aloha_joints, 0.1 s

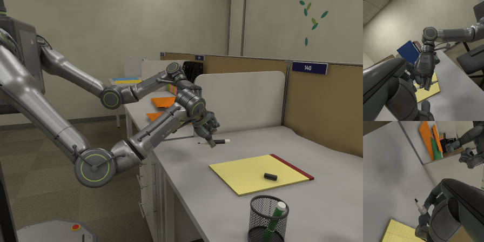R joints 31 25 92 51 -77 -72, 755 -292 80, 54 -11 -83, 24 97 3, 4, tips 21 39 128, 22 67 130, 8 54 74, -12 51 67, -26 50 61. L joints 55 -6 65 58 -84 -53, 714 -142 171, 0 -42 -91, -8 90 -42, 27, tips 19 -25 128, 20 -87 129, 8 -52 88, -12 -48 78, -25 -47 71. Torso joints 666. Camera 347 -1085 437, 32 90 -29, 94 -34 -1
[0.967, -0.106, 1.130, 1.006, -1.459, -0.928, 0.23, 0.019, -0.025, 0.128, 0.020, -0.087, 0.129, 0.008, -0.052, 0.088, -0.012, -0.048, 0.078, -0.025, -0.047, 0.071, 0.547, 0.436, 1.606, 0.884, -1.340, -1.256, 0.03, 0.021, 0.039, 0.128, 0.022, 0.067, 0.130, 0.008, 0.054, 0.074, -0.012, 0.051, 0.067, -0.026, 0.050, 0.061, 0.666]

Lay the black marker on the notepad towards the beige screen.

[0.968, -0.107, 1.130, 1.007, -1.460, -0.928, 0.23, 0.019, -0.025, 0.128, 0.019, -0.087, 0.129, 0.008, -0.052, 0.088, -0.012, -0.048, 0.078, -0.026, -0.047, 0.070, 0.632, 0.388, 1.410, 0.646, -1.204, -1.085, 0.00, 0.022, 0.049, 0.124, 0.024, 0.059, 0.125, 0.008, 0.054, 0.075, -0.012, 0.050, 0.067, -0.026, 0.050, 0.061, 0.666]
